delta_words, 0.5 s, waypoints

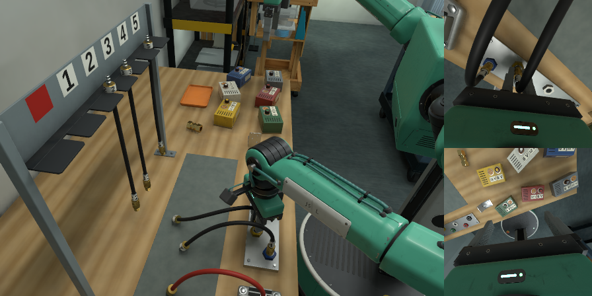R 172 335 1000, 0 100 0, 35 0 94, 110. L 107 599 434, 0 100 -1, -33 1 94, 17. Camera 1450, 2 64 76, 100 -4 0

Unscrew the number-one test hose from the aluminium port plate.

R right 0 tipaway 0 L right 1 down 13 away 34 tipnear 16 cw 5 tipleft 2 close 17
